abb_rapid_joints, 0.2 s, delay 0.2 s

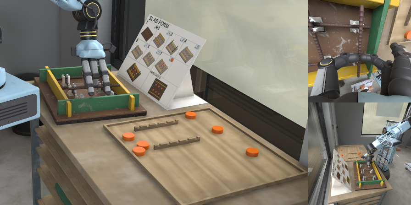R joints -63 64 -55 99 46 57 105, 642 227 882, -12 -25 -96, -40 -87 28, 0, tips 0 -13 156, 30 95 176, 0 10 159, -30 99 175. Torso joints 570. Camera -492 -1059 1556, 70 60 -39, 67 -74 6
MoveAbsJ [-62.6,64.3,-54.5,99.4,45.5,57.3,105.3], vmax, fine, tool0;
g_MoveTo 0.3;
Set_thumb [0.0,-13.1,156.4];
Set_index [30.3,95.4,176.2];
Set_middle [0.0,10.4,159.0];
Set_ring [-30.3,99.5,174.9];
Set_torso [569.9];

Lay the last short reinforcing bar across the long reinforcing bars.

MoveAbsJ [-62.4,64.3,-54.1,99.6,45.9,56.7,105.0], vmax, fine, tool0;
g_MoveTo 0.0;
Set_thumb [0.0,5.8,143.4];
Set_index [30.3,96.2,175.7];
Set_middle [0.0,-19.9,136.3];
Set_ring [-30.3,99.4,175.0];
